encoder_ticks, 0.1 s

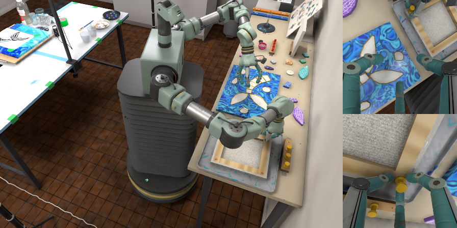R joints 85 37 -87 85 -124 102 128, 570 -201 39, 3 9 -100, 36 93 10, 29, tips 0 -22 146, 19 11 146, -20 12 146. L joints 106 33 -92 119 -108 76 -35, 459 17 190, 22 -41 -89, -24 -90 36, 70, tips 0 43 147, 37 -22 147, -37 -22 147. Torso joints 300. Base. Camera 213 -1077 1074, -10 68 -73, 99 14 0
3017,2464,1060,3012,643,3210,3501,29,0,-22,146,19,11,146,-20,12,146,3259,2422,1002,3396,822,2909,1652,70,0,43,147,37,-22,147,-37,-22,147,300,0,0,2048

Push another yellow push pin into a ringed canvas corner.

3028,2464,1060,3011,647,3220,3495,30,0,-22,146,20,11,147,-20,11,146,3259,2422,1002,3396,822,2909,1652,70,0,44,147,37,-22,147,-37,-22,147,300,0,0,2048
